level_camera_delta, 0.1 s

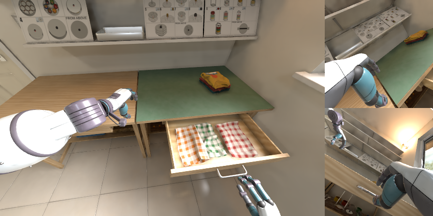R 361 594 92, -13 44 89, -4 -90 43, 35, tips 22 30 153, 30 85 154, 6 86 154. L -162 399 398, 9 91 40, -19 41 -89, 78, tips 21 -9 153, 30 -107 155, 6 -108 154. Base. Head -9 46. Camera 1323, 0 72 70, 100 0 0

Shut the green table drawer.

R500503500499500500499t500500500i500501500 L499500500500499500501t500500500i500500500m500500500 B500500500 E499500
